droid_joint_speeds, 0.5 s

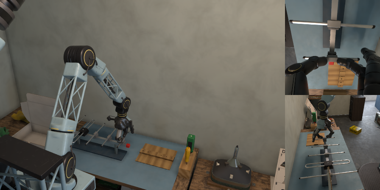R joints -15 34 -17 115 19 32 -22, 660 16 928, 3 0 -100, 99 12 3, 26, tips 0 -27 158, 30 95 176, 0 22 161, -30 95 176. Torso joints 537. Camera -643 -759 2048, 79 39 -47, 45 -89 2

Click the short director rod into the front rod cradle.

[0.02, 0.05, 0.03, 0.00, 0.02, -0.05, -0.02, 0.93, 0.000, 0.000, 0.000, 0.000, 0.000, 0.000, 0.000, 0.000, 0.000, 0.000, 0.000, 0.000, -0.001]
